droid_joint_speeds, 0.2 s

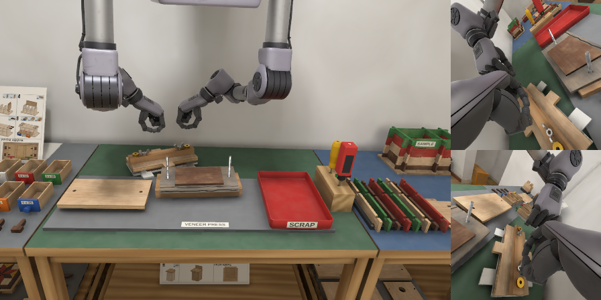R joints -17 -4 92 -139 71 87, 281 -28 1004, 2 11 -99, 20 97 11, 0, tips 16 40 109, 21 51 110, 5 43 74, -11 40 66, -27 38 59. L joints -16 4 94 -138 77 78, 283 100 1002, 11 1 -99, 4 100 2, 0, tips 16 -39 109, 21 -51 110, 5 -43 74, -11 -40 66, -27 -37 59. Torso joints 770. Base. Camera -820 230 1467, 84 -32 -44, -33 -94 5

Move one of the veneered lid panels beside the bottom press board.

[0.01, 0.00, -0.01, 0.00, 0.00, 0.00, 0.99, -0.001, -0.005, -0.008, -0.002, -0.017, -0.008, 0.000, 0.000, -0.011, 0.000, 0.000, -0.011, 0.001, 0.000, -0.008, 0.01, 0.00, -0.01, 0.00, 0.00, 0.00, 1.00, 0.000, -0.005, -0.007, -0.005, 0.021, -0.010, 0.000, 0.000, -0.011, 0.000, 0.000, -0.010, 0.000, 0.000, -0.005, 0.000, -0.193, -0.087, 0.26]
